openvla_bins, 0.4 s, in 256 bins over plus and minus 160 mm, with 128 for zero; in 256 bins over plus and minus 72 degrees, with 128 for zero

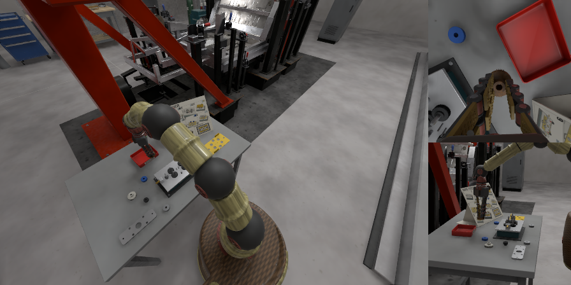R -423 64 967, 0 64 77, -40 -71 59, 19. Base. Camera 923, 0 -63 -77

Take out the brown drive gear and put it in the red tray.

73 122 168 128 138 140 21 128 128 128
